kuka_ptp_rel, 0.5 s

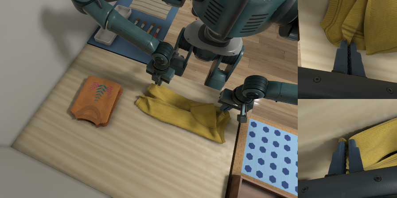R joints 93 49 -119 135 -108 70 -83, 291 -172 57, 0 0 -100, 14 99 0, 6. L joints 93 41 -118 132 -106 70 -88, 299 143 56, 0 1 -100, -1 -100 -1, 3. Torso joints 399. Base. Camera 628 -90 684, -35 -13 -93, -39 92 1

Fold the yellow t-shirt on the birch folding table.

R: PTP_REL {A1 1.31, A2 2.85, A3 -0.86, A4 0.88, A5 0.36, A6 -0.13, A7 -6.88}
R: GRIP(6.9)
L: PTP_REL {A1 0.20, A2 0.24, A3 0.21, A4 0.92, A5 0.04, A6 0.38, A7 1.12}
L: GRIP(0.0)
